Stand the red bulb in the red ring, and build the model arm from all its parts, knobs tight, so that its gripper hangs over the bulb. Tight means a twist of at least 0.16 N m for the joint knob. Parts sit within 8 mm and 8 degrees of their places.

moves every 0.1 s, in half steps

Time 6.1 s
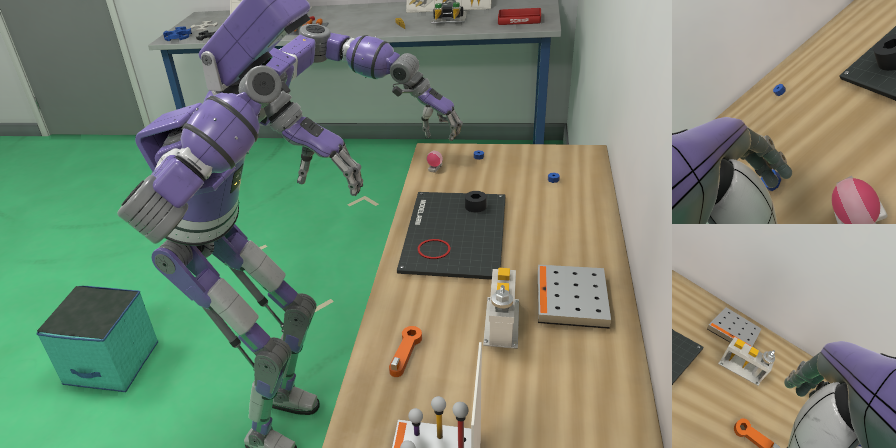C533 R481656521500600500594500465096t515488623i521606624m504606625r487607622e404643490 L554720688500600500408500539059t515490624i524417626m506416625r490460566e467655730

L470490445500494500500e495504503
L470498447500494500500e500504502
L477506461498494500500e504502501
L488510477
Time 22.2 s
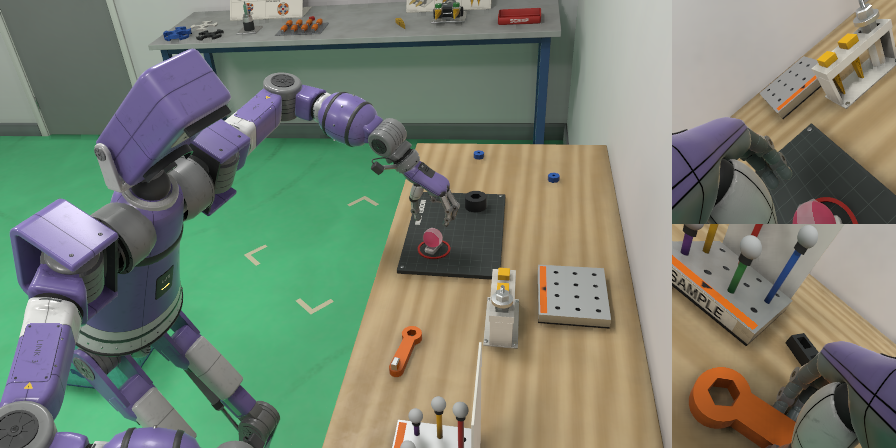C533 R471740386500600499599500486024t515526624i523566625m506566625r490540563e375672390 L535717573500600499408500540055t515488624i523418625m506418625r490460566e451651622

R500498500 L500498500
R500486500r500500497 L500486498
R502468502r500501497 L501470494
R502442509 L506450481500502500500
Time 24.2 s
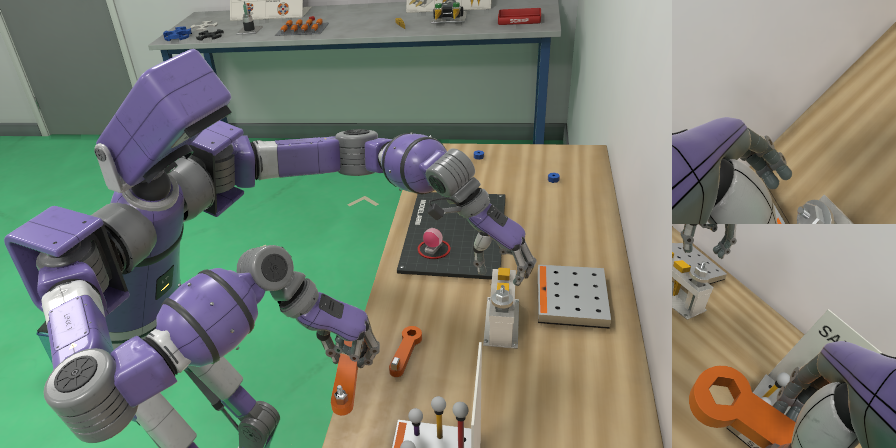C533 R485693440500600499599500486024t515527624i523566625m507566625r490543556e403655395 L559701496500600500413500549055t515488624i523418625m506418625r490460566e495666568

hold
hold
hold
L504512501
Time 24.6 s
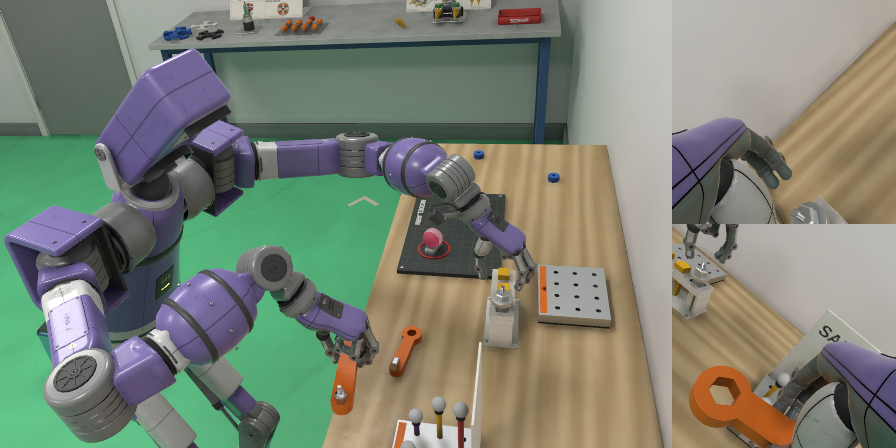C533 R485693440500600499599500486024t515527624i523566625m507566625r490543556e403656395 L559703495500600499413501549055t515488624i523418625m506418625r490460566e494667568

L506524501
L504540501502500500500
L502548500t500497500i500503500m500503500e498512500
L502550500t500495500i500505500m500505500
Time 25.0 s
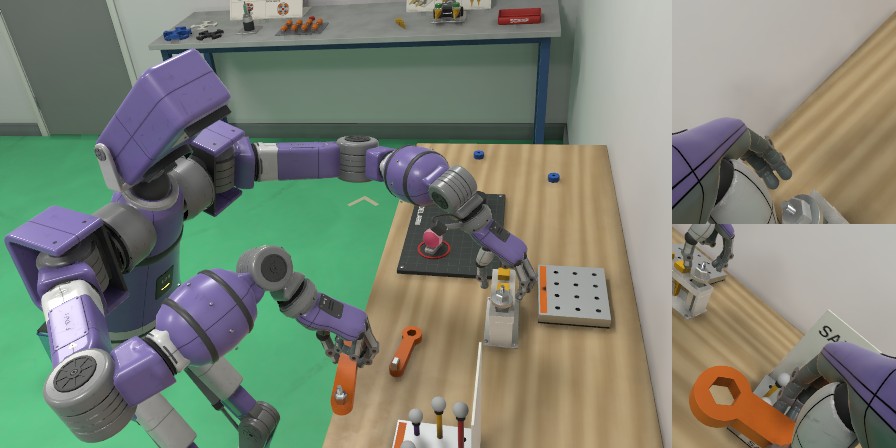C533 R485693440500600499599500486024t515527624i523566625m507566625r490543556e403656395 L560711495500600500413500549054t515488624i523419625m506419625r490460566e494670567

L502538500t500495500i500505500m500505500
L500524500t500496500i500505500m500505500
Lt500496500i500505500m500505500
Rt503525492m499485494 Lt500496500i500505500m500505500
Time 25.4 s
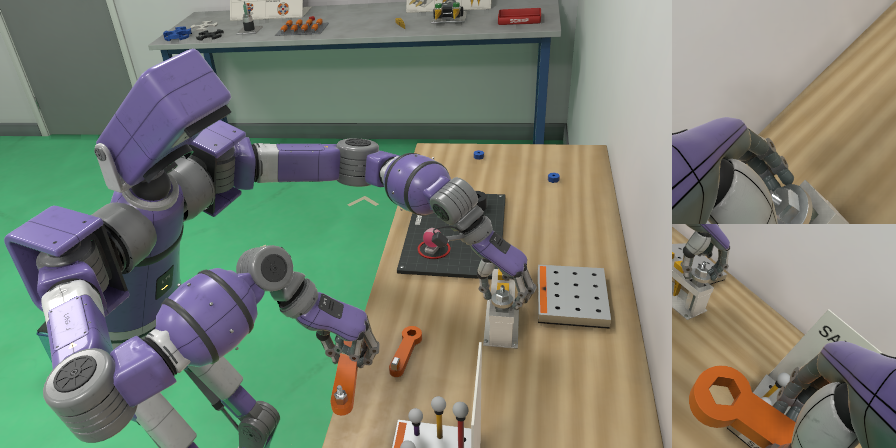C533 R485693440500600499599500486024t515527624i523566625m507566625r490543556e403656395 L560716495500600500413500549043t515483624i523424625m506425625r490460566e494672567

L498500500t500496500i500504500m500505500
Lt500496500i500504500m500505500
Lt500499500i501500500m500501500
Lt500491498i500503499m500503498r500500499
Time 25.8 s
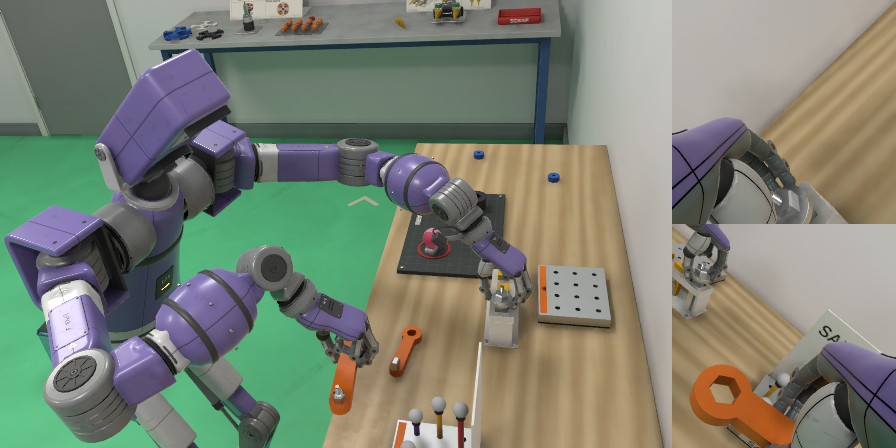C533 R485693440500600499599500486024t516526624i523566625m507565625r490543556e403656395 L560716495500600500413500549037t515481625i524428625m506429626r490460566e494672567

Lt501483496i499507498m500507497r500500497
Lt501478495i498510498m500510497
Lm500510497r500500497
L500498500t502479495i499511498m500511497r500500497
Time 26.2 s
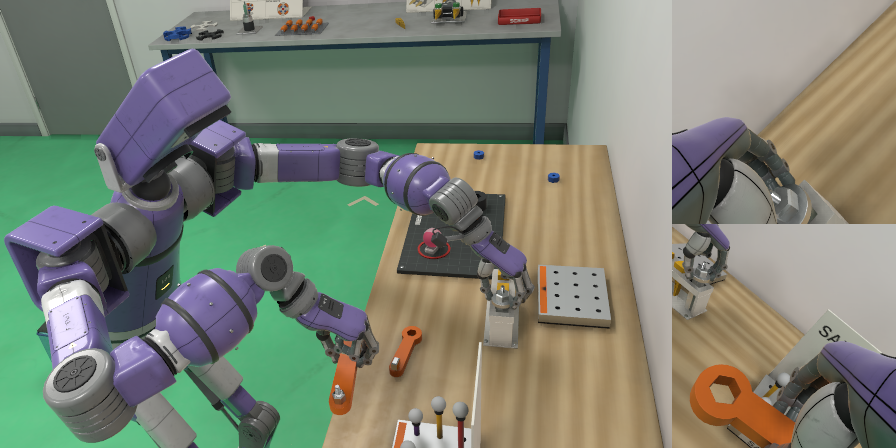C533 R485693440500600499599500486024t516526624i523566625m507565625r490543556e403656395 L560716495500600500413500549034t515478624i523429625m506429625r490460563e494672567

L500484500
Rt501526492 L500466500r500500497
L502444500
L500432500r500499497
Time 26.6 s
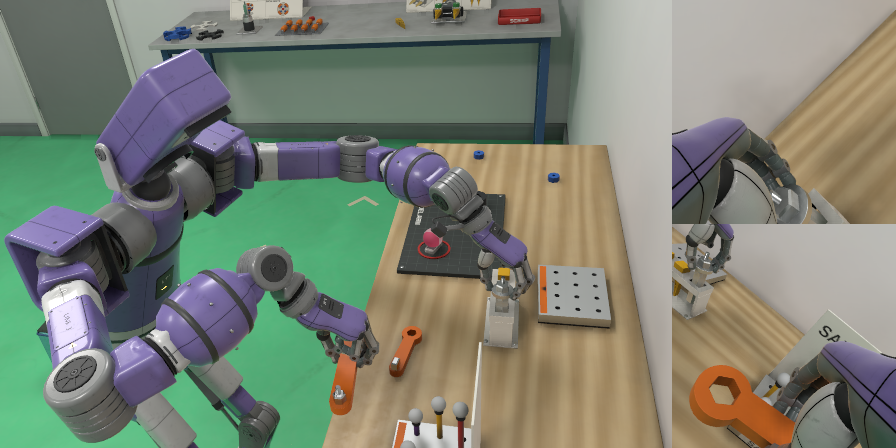C533 R485693440500600499599500486024t516526625i523565625m507565625r490543556e403656395 L560708495500600500413500549034t515478624i524429625m507429625r490460559e494669567

L500426500
L498428500
L498432500r500499498
Rt501526491i499488497 L490436498e502468500
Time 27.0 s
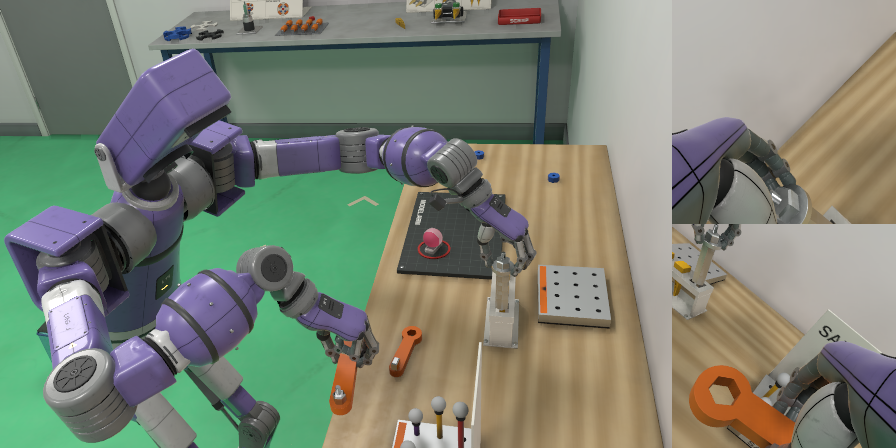C533 R485693440500600499599500486024t516526625i523565625m507565625r490543556e403656395 L559694495500600500413500549034t515478624i524429625m507429625r490458557e495664566

L462448494
L431462490
L399478486
L381492482
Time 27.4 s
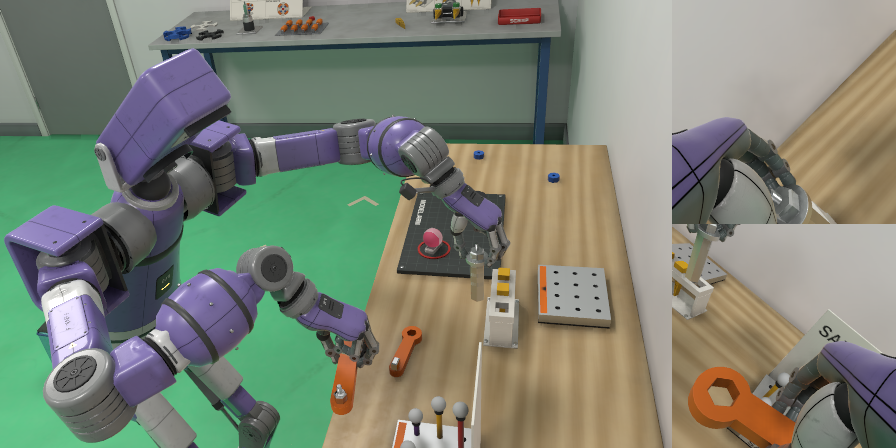C533 R485693440500600499599500486024t515526624i524565626m507565625r490543556e403656395 L544687492501600500413501549034t515478624i524429625m507429625r490458556e495661571

L375508483
L387518483
L415528487e496510511
L449532492e497510505
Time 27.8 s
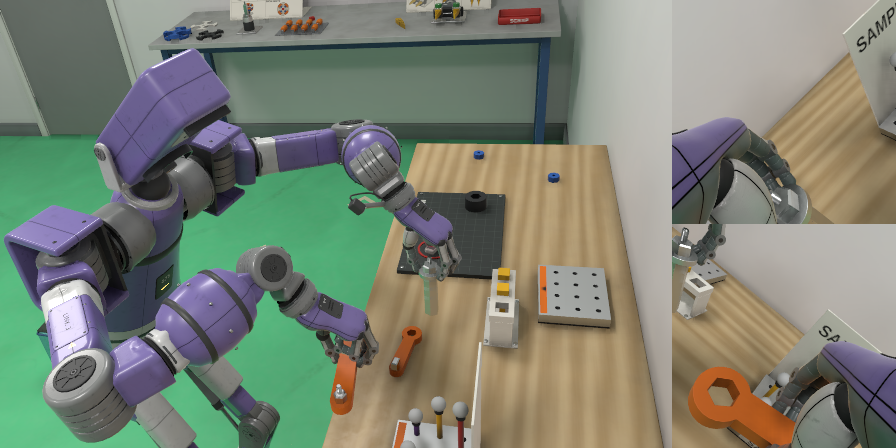C533 R485693440500600499599500486024t515526624i524565626m507565625r490543556e403655395 L523691490501600500413501549034t515478624i524429625m507429625r490458556e493663574

L476522497e499504504
L492510500
hold
hold
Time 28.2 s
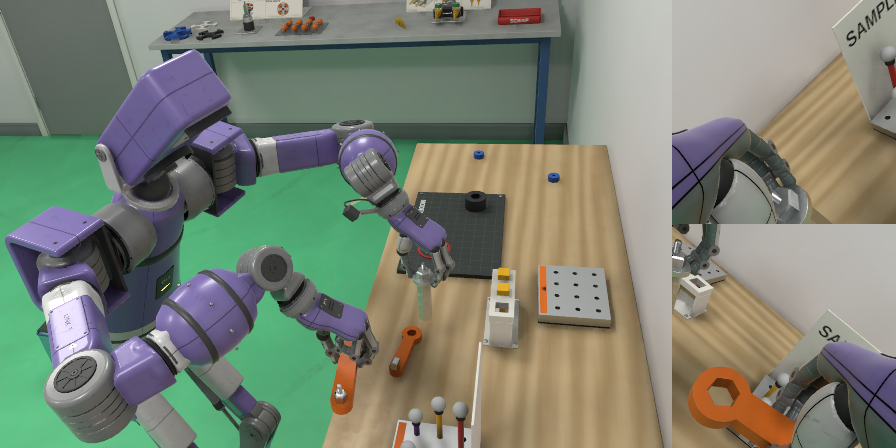C533 R485693440500600499599500486024t515526624i524565626m507565625r490543556e403656395 L521693489500600500413500549034t515478624i524429625m507429625r490458556e493663575

hold
B501502502
B504506505
L500500500 B506510510
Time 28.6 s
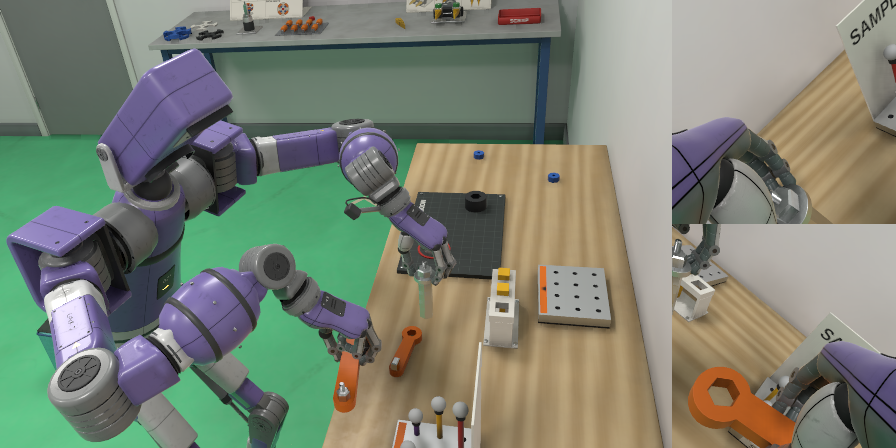C533 R486693441501600500599499487024t515526624i524565626m507565625r490543556e405656396 L522693490500600500413500549034t515478624i524429625m507429625r490458556e494663576

B509515514
Lt503479495r500499500 B511519518
B514523521
B516526525
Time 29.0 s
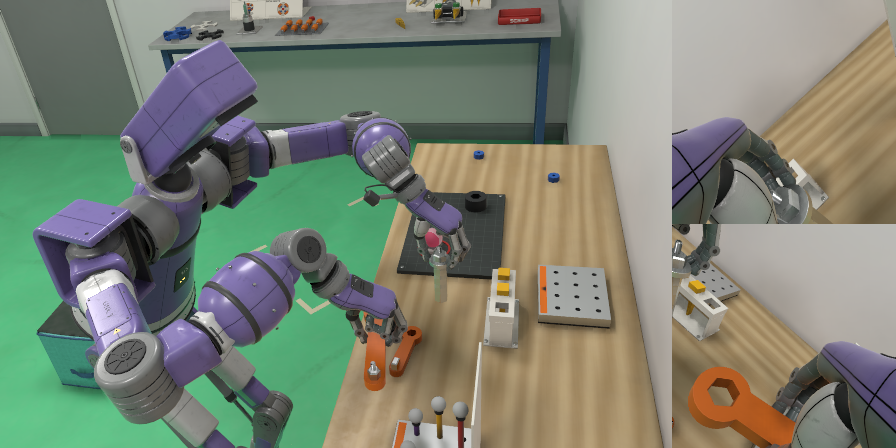C533 R499693453500600499600500492024t515526624i524565626m507565625r490543556e418656402 L532693504500600500410500544034t516479624i524429625m507430625r490457556e498663586

B518529528
B519532531
B521535533
B522538536
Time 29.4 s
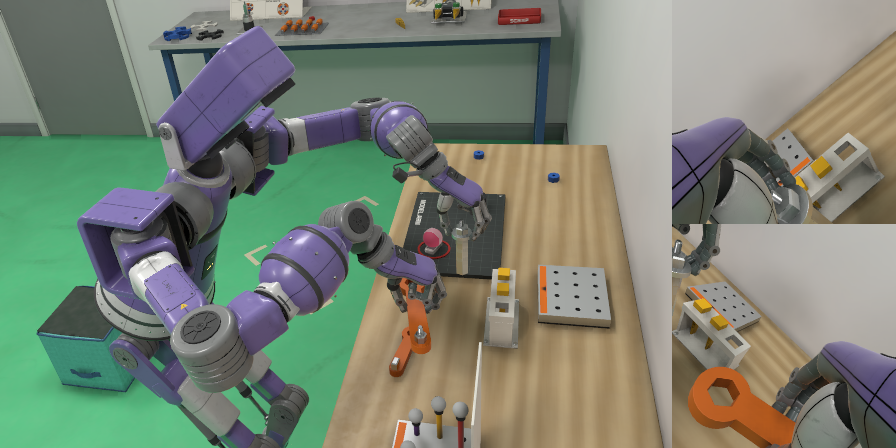C533 R516693469500600500600500500024t515526624i524565626m507565625r490543556e441656413 L545693522500600500407500536034t516479624i524429625m507430625r490457556e505663603

B523539537
B523540537
B524541538
B524541539
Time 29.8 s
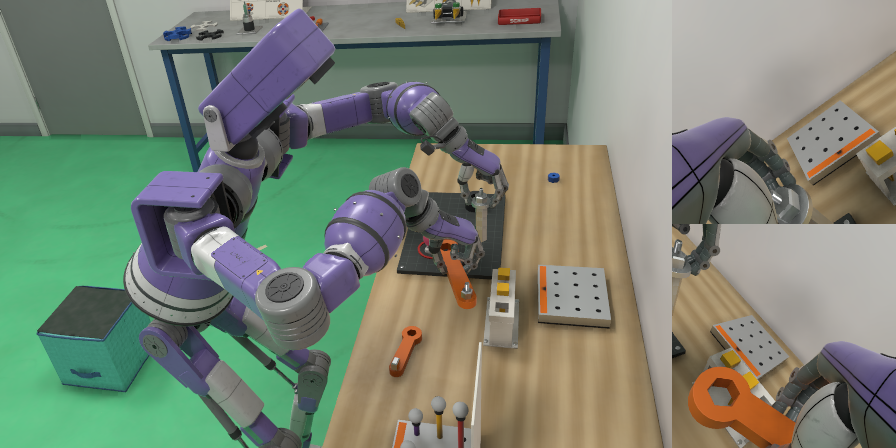C533 R539693498500600500599500512024t515526624i524565626m507565625r490543556e468656430 L561693554500600500403500525034t516479624i524429625m507430625r490457556e511663627

B524541539
B523540538
B523540537
B523538536
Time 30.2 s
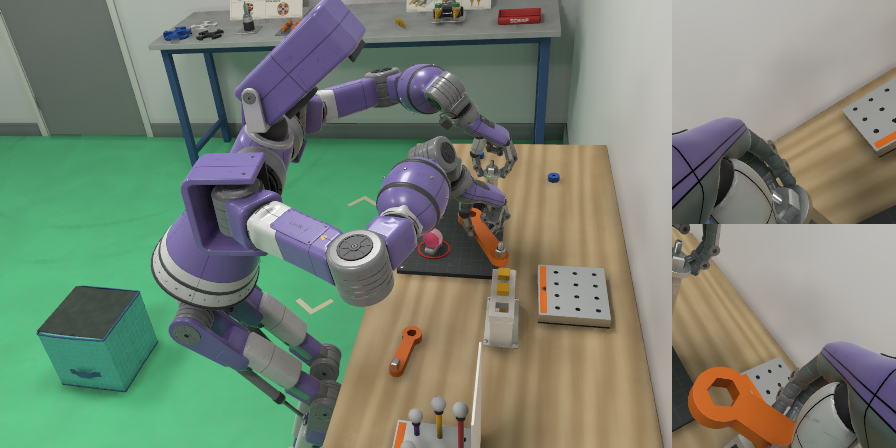C533 R557693525500600499597500523024t515526624i524565626m507565625r490543556e494656451 L572693584500600500401500514034t516479624i524429625m507430625r490457556e515663650

B522536534
B520533532
B517530528
B516526525
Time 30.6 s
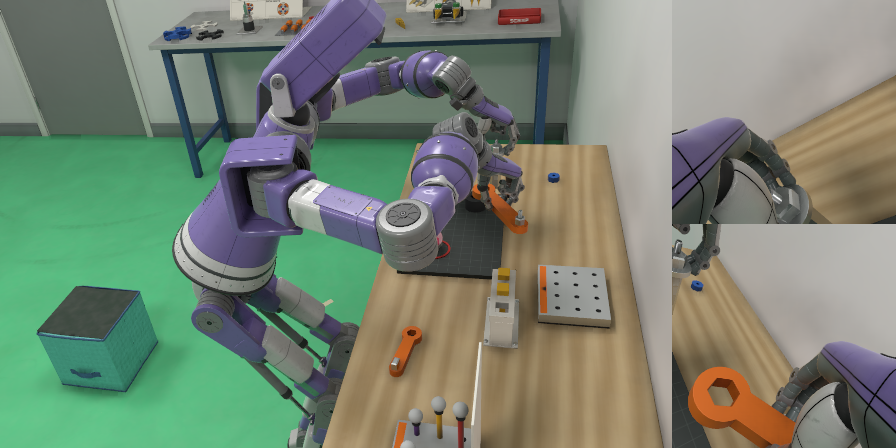C533 R569693549500600500595500531024t515526624i524565626m507565625r490543556e514656470 L579693609500600500400500505034t516479624i524429625m507430625r490457556e516663671

B514523522
B512519519
B509515515
B507511511
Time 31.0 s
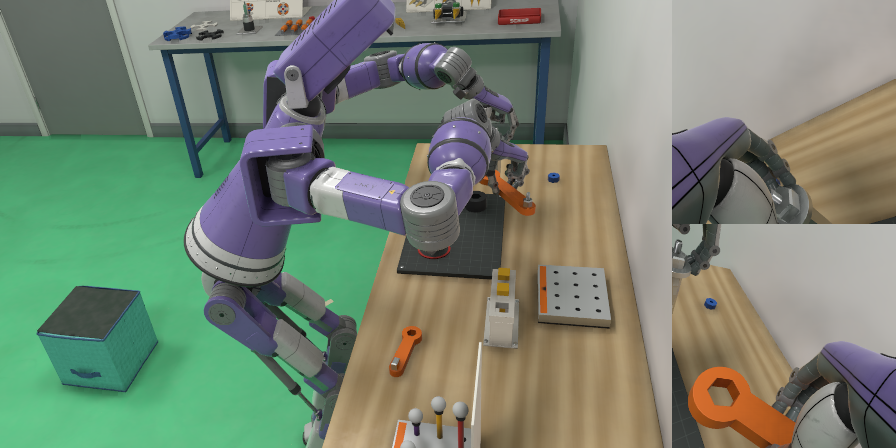C533 R575693563500600499593500536024t515526624i524565626m507565625r490543556e525656482 L582693623500600500400500500034t516479624i524429625m507430625r490457556e516663683

B504507506
hold
Rt503526491m499485493
hold
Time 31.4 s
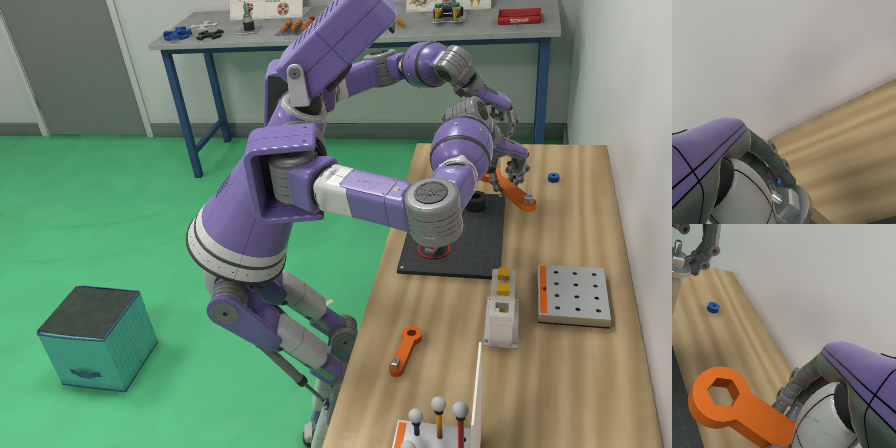C533 R575693565501600500593500537024t516526624i524565626m507565625r490543556e527656485 L582693625500600500400500499034t516479624i524429625m507430625r490457556e516663685

hold
hold
hold
hold
L498498498
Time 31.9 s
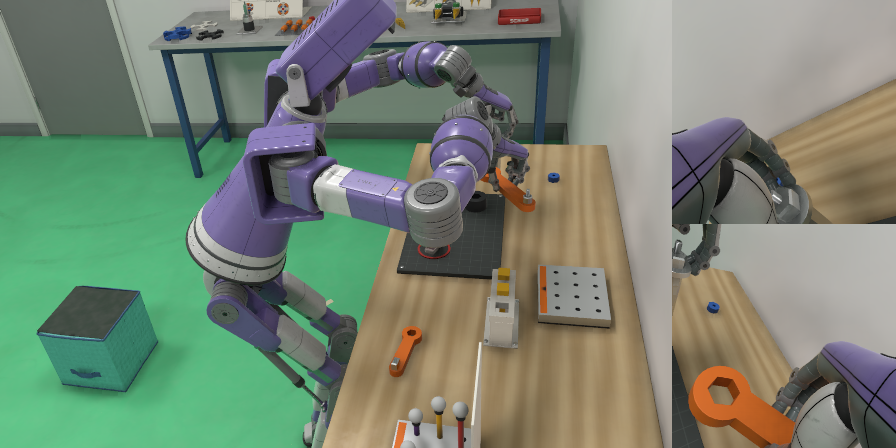C533 R575693565501600500593500537024t516526624i524565626m507565625r490543556e527656485 L582693625500600500400500499034t516479624i524429625m507430625r490457556e516663685

L491500492
L479504482
L464514466500498500500t501479495
L452524454
